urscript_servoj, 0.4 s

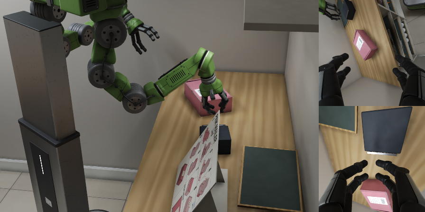R joints 36 -16 47 93 58 -135 -118, 439 -416 1010, 30 -7 -95, -67 69 -26, 18, tips 18 -17 147, 18 17 146, -18 16 146, -18 -17 147. L joints 14 2 76 29 95 -131 -35, 582 134 1115, 13 -71 -70, -6 70 -72, 110, tips 18 63 146, 18 -63 147, -18 -62 146, -18 62 146. Torso joints 816. Base. Camera -886 -1420 1931, 62 62 -48, 70 -71 -3
servoj([0.6233, -0.2810, 0.8120, 1.6158, 1.0038, -2.3487, -2.0638]) # right
rq_move(219) # right
set_thumb([0.018, -0.017, 0.147]) # right
set_index([0.018, 0.017, 0.146]) # right
set_middle([-0.018, 0.016, 0.146]) # right
set_ring([-0.018, -0.017, 0.147]) # right
servoj([0.2391, 0.0333, 1.3300, 0.5116, 1.6662, -2.2905, -0.6181]) # left
rq_move(33) # left
set_thumb([0.018, 0.063, 0.146]) # left
set_index([0.018, -0.063, 0.147]) # left
set_middle([-0.018, -0.062, 0.146]) # left
set_ring([-0.018, 0.062, 0.146]) # left
set_torso([0.816])
set_base([0.000, 0.000, 0.0000])

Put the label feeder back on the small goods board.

servoj([0.6763, -0.2765, 0.8554, 1.5423, 1.0831, -2.4418, -2.0401]) # right
rq_move(186) # right
set_thumb([0.018, -0.027, 0.147]) # right
set_index([0.018, 0.027, 0.146]) # right
set_middle([-0.018, 0.027, 0.146]) # right
set_ring([-0.018, -0.027, 0.147]) # right
rq_move(34) # left
set_index([0.018, -0.062, 0.146]) # left
